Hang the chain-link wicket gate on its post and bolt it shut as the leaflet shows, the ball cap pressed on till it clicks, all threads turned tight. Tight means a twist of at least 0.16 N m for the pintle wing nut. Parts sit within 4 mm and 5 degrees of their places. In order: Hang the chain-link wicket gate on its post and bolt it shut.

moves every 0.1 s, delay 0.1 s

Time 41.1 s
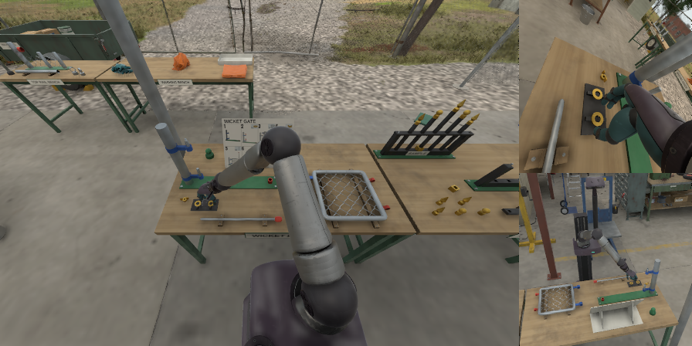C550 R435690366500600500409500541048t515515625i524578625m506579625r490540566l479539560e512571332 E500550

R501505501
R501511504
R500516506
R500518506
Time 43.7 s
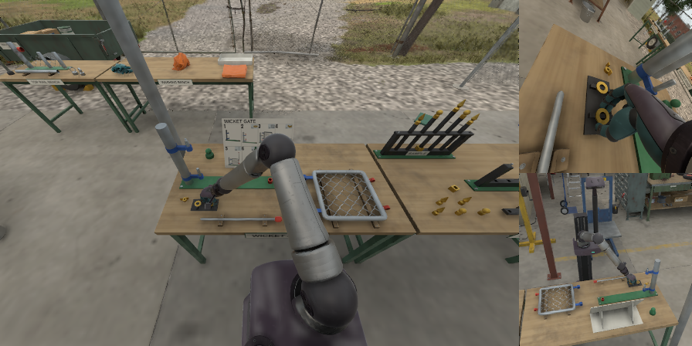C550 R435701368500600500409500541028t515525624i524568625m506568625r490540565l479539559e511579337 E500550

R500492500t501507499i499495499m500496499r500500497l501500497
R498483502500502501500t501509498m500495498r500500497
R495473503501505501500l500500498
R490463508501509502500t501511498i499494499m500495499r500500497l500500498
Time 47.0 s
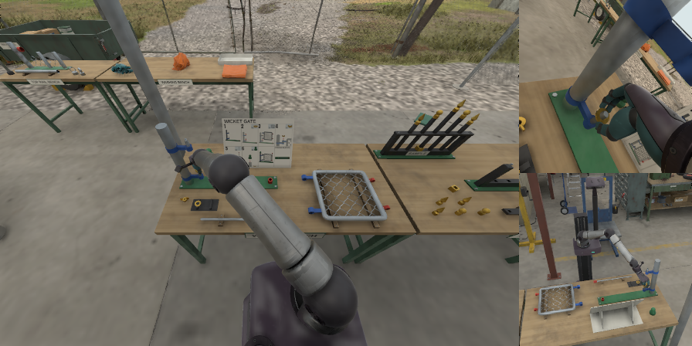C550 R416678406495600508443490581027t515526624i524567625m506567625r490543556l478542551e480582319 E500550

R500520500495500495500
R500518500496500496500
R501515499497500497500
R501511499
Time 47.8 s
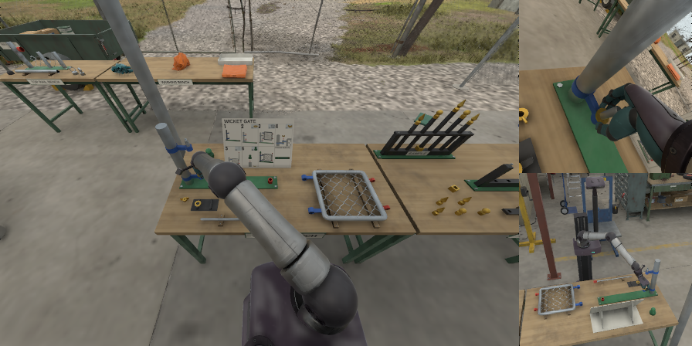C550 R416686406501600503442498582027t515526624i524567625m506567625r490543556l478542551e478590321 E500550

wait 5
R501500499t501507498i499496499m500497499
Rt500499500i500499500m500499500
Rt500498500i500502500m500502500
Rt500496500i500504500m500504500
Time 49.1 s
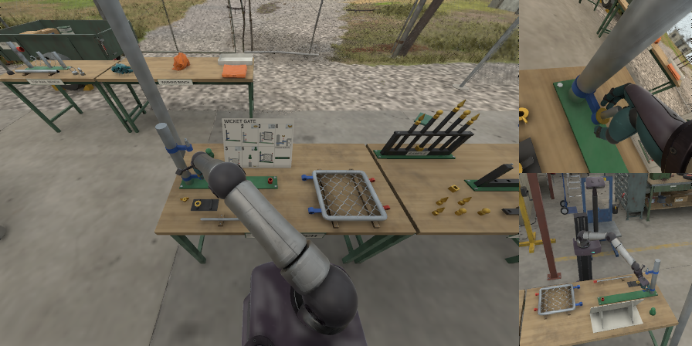C550 R416686406501600503442498582047t515516624i524578625m506577625r490540558l478540553e478590321 E500550

Rl501499505
Rr500500502
R501496499r500500502l501500504
R501492499r500500502l500500502
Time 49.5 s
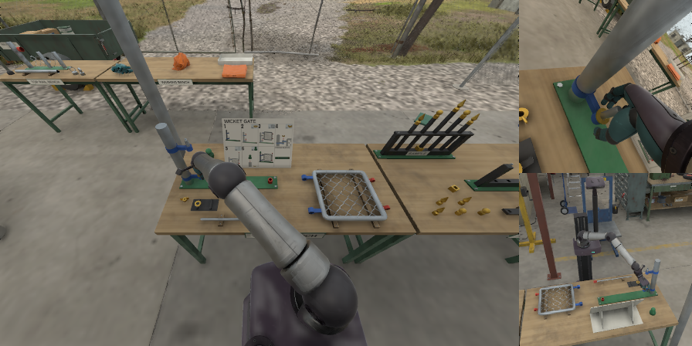C550 R416686406501600503442498582048t515515624i524578625m506578625r490540563l479539558e478590321 E500550

R501484499501500501500r500500502
R502476498502500502500r500500502
R502470498505500503500
R502466498507500505500r500500501
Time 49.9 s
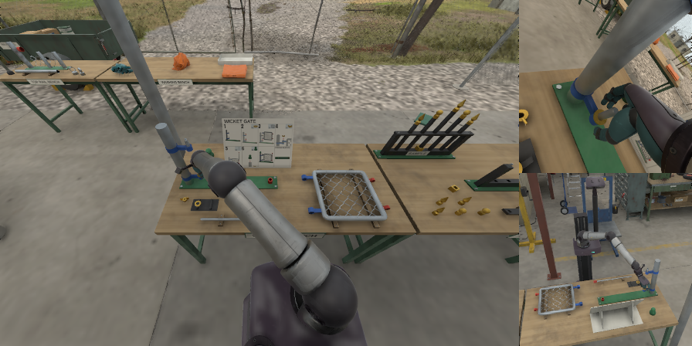C550 R416682406500600504442497582048t515515624i524578625m506578625r490540565l479539560e479585319 E500550

R502468498507500505500
R502473498506500505500
R502482498504500503500
hold
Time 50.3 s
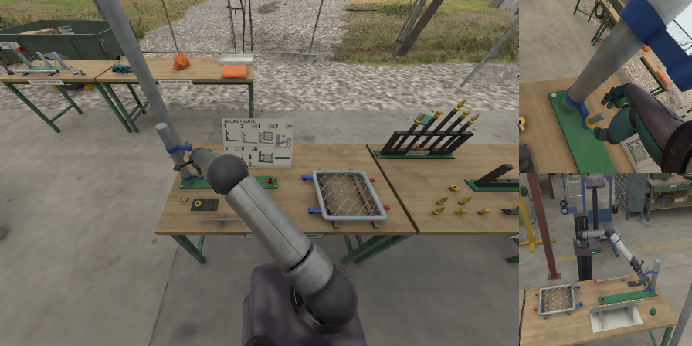C550 R416672406494599511443488581048t515515624i524578625m506578625r490540566l479539560e481578317 E500550

R501495499
hold
hold
hold
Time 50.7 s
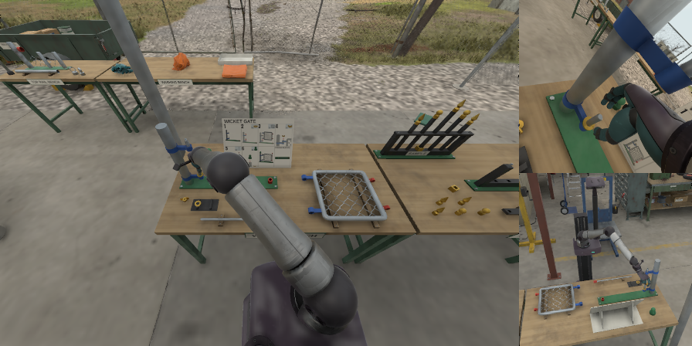C550 R416671406494599512443486581048t515515624i524578625m506578625r490540566l479539560e481577316 E500550

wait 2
R501499493500499500500
R501499485500496500500
R502499471499492499500
R502501458497487498500
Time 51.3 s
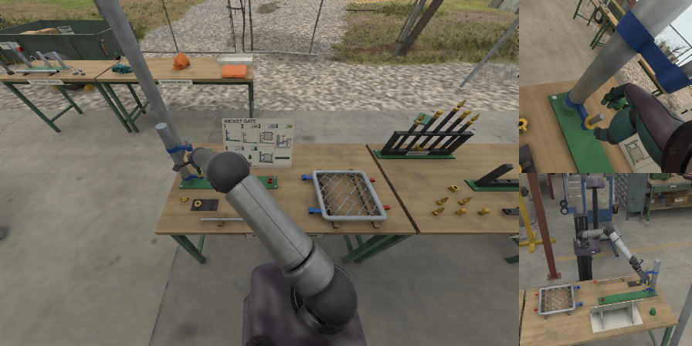C550 R416671402494599512440487579048t515516624i524578625m506578625r490540566l479539560e482574316 E500550

R502505444496481497500
R502512436495476496500
R502522434495473496500
R502531439495473495500
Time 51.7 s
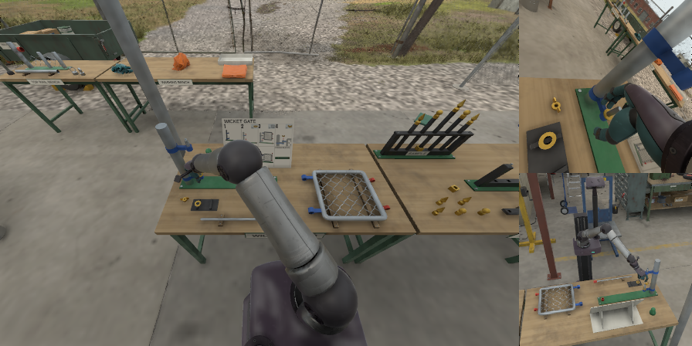C550 R417674384496600506424493564048t515516624i524578625m506578625r490540566l479539560e491568319 E500550

R501538450496476496500
R501541461496480496500
R501535475497486498500
R501527485498491499500
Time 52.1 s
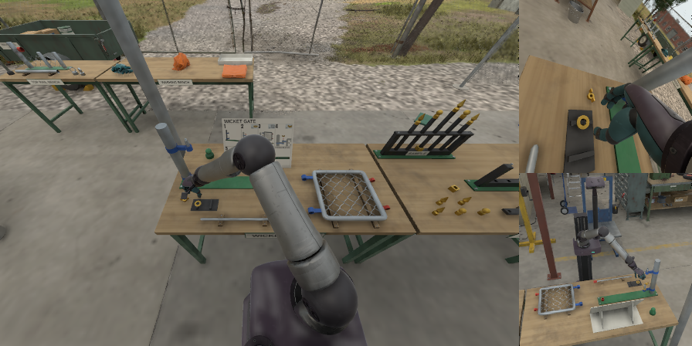C550 R417687370499600501410499545048t515516624i524578625m506578625r490540566l479539560e497573327 E500550

R501516493
hold
R501502498
hold
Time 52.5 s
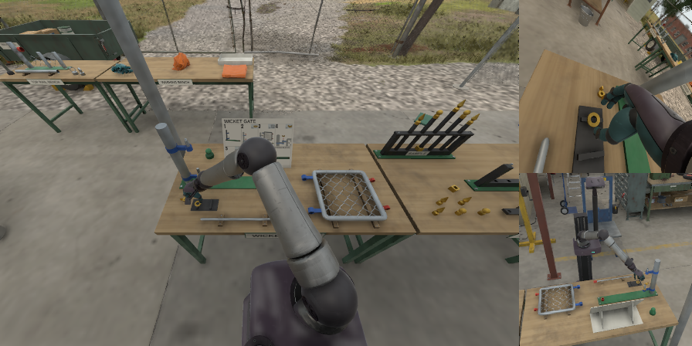C550 R417691369499600500409499541048t515516624i524578625m506578625r490540566l479539560e498576329 E500550

hold
R501502499
R501506499
R501512499500500499500
R502516499
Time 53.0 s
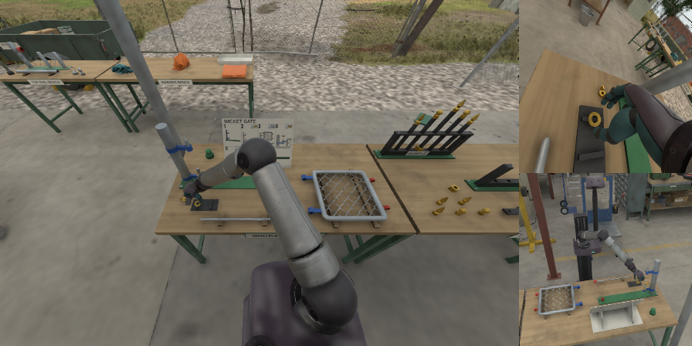C550 R417693369500600500409500541048t515516624i524578625m506578625r490540566l479539560e498577330 E500550

R502517498
R501515499500499500500
R501514498
R501512499
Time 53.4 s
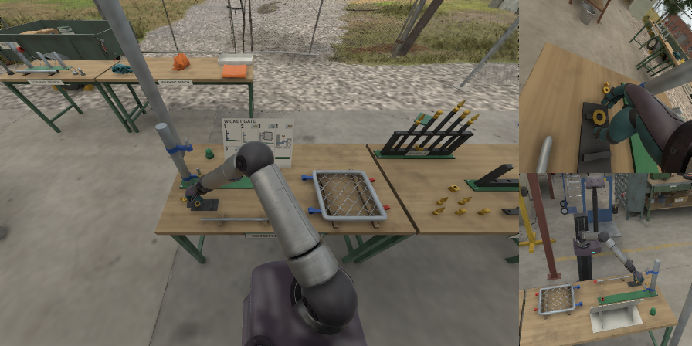C550 R417698368500600500409500541048t515516624i524578625m506578625r490540566l479539560e497581331 E500550

R501509499
R501506499
R501503500
hold
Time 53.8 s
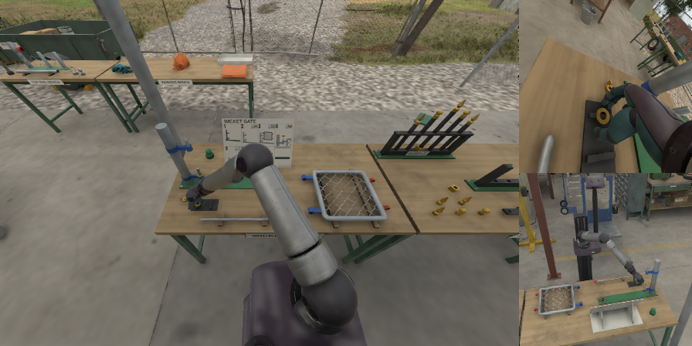C550 R417701368500600500408500540048t515516624i524578625m506578625r490540566l479539560e496583332 E500550

hold
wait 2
Rt500505500i500495500m500495500
hold
Rt500505500i500495500m500495500
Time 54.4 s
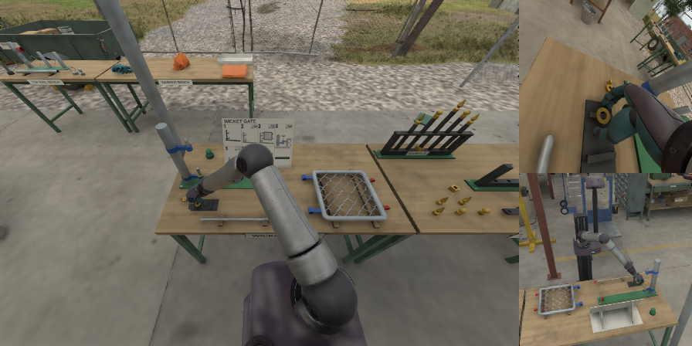C550 R417701368500600500408500540043t515518625i524575625m506576625r490540566l479539560e496584332 E500550

Rt500504500i500495500m500495500
Rt500504500i500495500m500495500
Rt500504500i500495500m500495500
Rt500505500i500495500m500495500
